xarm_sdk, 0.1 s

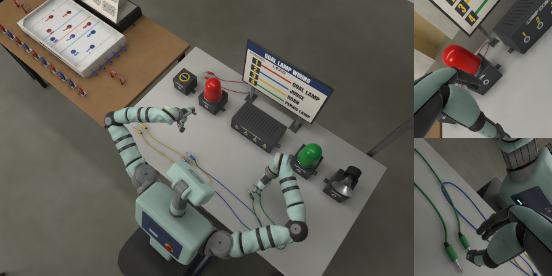R 462 -206 93, 0 5 -100, -99 14 1, 28, tips 12 19 104, 17 60 106, 3 60 105. L 491 271 179, 0 0 -100, -100 0 0, 81, tips 13 10 103, 18 -89 104, 3 -90 105. Base. Camera 33 -278 1526, 30 28 -91, 64 -77 -3
right.set_servo_cartesian([462.0, -206.4, 93.3, 179.3, 2.9, -97.9])
right.set_gripper_position(296)
right.move_thumb(12.4, 19.1, 104.4)
right.move_index(17.4, 59.9, 105.7)
right.move_middle(3.5, 59.7, 105.5)
left.set_servo_cartesian([491.4, 271.0, 178.7, 179.9, -0.1, -89.9])
left.set_gripper_position(850)
left.move_thumb(12.7, 10.3, 103.3)
left.move_index(17.8, -89.0, 104.3)
left.move_middle(3.5, -89.5, 105.2)
base.move(0.0, 0.0, 0.0)

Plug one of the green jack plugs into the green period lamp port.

right.set_servo_cartesian([462.2, -208.5, 89.7, 179.4, 3.1, -106.9])
right.set_gripper_position(293)
right.move_thumb(12.3, 19.4, 104.9)
right.move_index(17.4, 59.8, 105.7)
right.move_middle(3.5, 59.2, 105.4)
left.set_servo_cartesian([491.5, 271.1, 178.5, 179.9, 0.0, -89.9])
base.move(0.0, 0.1, 0.0)
